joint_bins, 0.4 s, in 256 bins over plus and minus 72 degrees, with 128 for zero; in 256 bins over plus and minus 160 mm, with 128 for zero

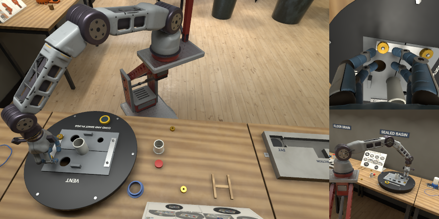R joints 71 71 56 0 53 133, 414 -701 102, 0 0 -100, -91 41 0, 32, tips 18 -24 146, 18 25 146, -18 23 147, -18 -23 146. Torso joints 564. Base. Camera 968 -509 836, -55 36 -75, 52 85 3

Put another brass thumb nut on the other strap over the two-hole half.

124 106 160 128 117 117 73 128 127 128 128 130 128 128 131 128 128 125 128 128 128 128 128
